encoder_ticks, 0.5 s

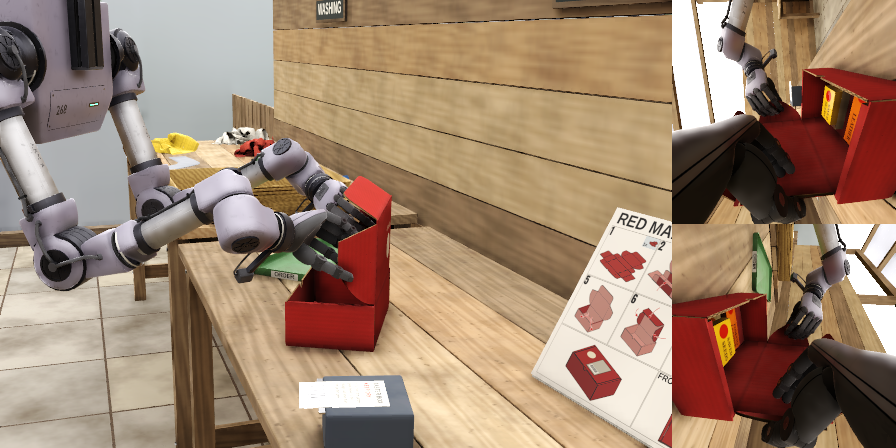R joints 17 0 102 54 -68 -107, 620 -116 152, 83 21 -52, -11 97 21, 29, tips 15 8 124, 21 51 125, 5 53 125, -11 52 122, -31 62 109. L joints 15 -5 104 48 -67 -107, 615 97 152, 84 -17 -52, 7 98 -21, 30, tips 15 -8 124, 21 -51 125, 5 -55 125, -11 -52 122, -30 -54 110. Torso joints 444. Base. Camera 837 -1385 523, -18 96 -23, 98 19 1
2242,2047,3208,2662,1276,825,29,15,8,124,21,51,125,5,53,125,-11,52,122,-31,62,109,2220,1989,3232,2589,1287,833,30,15,-8,124,21,-51,125,5,-55,125,-11,-52,122,-30,-54,110,444,0,0,2048

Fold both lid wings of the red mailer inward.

2247,2046,3203,2677,1248,819,1,16,31,122,19,40,121,5,47,123,-10,48,122,-28,48,110,2228,1988,3225,2604,1257,830,7,16,-30,122,21,-46,122,5,-52,123,-11,-48,122,-28,-50,110,444,0,0,2048
